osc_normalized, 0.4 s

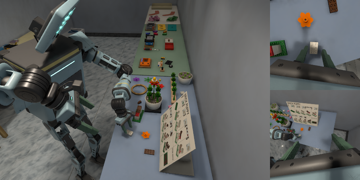R 529 -245 1322, 40 41 -82, 71 -70 0, 110. L 446 85 837, 29 -4 -96, -15 -99 0, 47. Base. Camera 855 -510 1753, -39 67 -63, 88 47 -3

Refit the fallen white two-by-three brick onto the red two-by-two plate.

[0.000, 0.000, 0.000, 0.000, 0.000, 0.000, -1.00, -0.014, -0.004, -0.053, 0.018, 0.067, 0.211, 0.15, 0.000, 0.000, 0.000]
